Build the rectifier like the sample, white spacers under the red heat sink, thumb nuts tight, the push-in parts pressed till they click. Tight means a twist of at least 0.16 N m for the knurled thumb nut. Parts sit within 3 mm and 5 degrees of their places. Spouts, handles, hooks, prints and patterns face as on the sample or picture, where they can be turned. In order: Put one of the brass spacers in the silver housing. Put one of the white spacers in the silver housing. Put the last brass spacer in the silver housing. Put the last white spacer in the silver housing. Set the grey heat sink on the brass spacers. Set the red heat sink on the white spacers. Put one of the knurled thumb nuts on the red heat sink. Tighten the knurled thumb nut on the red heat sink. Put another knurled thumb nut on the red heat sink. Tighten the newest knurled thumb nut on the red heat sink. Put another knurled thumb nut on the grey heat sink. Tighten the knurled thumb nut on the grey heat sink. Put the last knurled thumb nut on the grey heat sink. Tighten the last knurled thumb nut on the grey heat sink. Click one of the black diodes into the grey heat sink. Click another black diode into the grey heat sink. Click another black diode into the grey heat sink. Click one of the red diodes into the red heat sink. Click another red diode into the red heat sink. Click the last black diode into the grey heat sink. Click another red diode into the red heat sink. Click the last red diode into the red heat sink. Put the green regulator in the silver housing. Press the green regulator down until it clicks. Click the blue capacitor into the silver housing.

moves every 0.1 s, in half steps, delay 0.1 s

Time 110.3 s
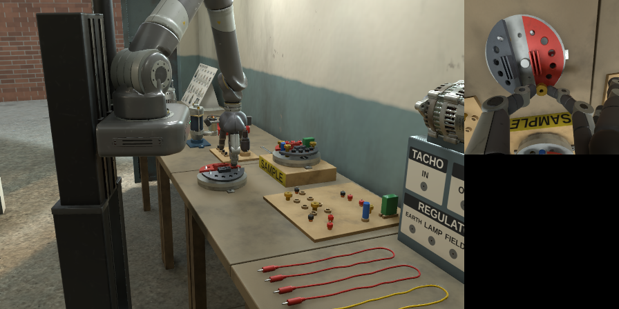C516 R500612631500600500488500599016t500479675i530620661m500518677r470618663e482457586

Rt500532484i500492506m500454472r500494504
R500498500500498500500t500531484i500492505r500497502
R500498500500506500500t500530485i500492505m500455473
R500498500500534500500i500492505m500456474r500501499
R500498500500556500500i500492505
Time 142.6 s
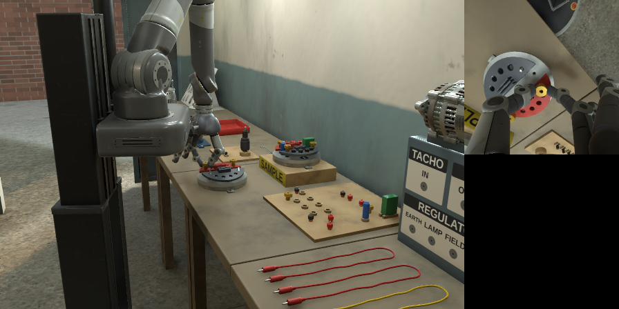C516 R476612622500600501414500551015t500479675i530606670m500518677r470606671e474451584

R500498500500560500500i500492504m500465482r500493504
R498498501500562500500
R498498499500562500500
R500500500500484500500i500496501m500464481r500498501
hold
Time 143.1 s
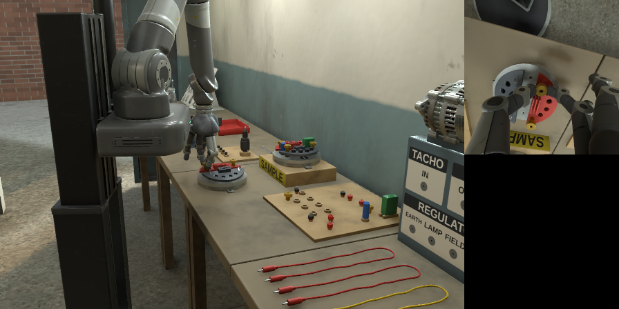C516 R476612622500600501447499585016t500478675i530597675m500518677r470599675e469451586

hold
hold
hold
R500500500500522500500
R500500500500542500500m500465482r500499500
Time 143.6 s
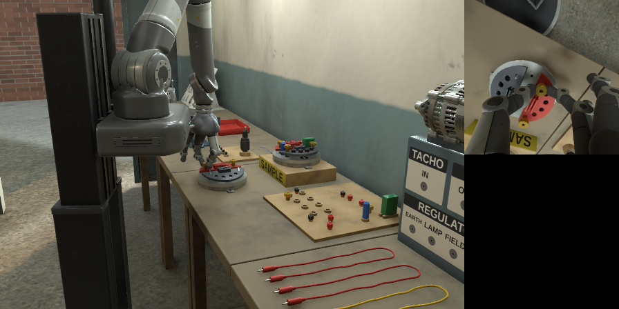C516 R476612622500600501436499577016t500479675i530594676m500518677r470598676e471451586

R500500500500550500500
R500500500500552500500
R500500500498552501500r500498500
R493500498498548501500
R491500497500528500500
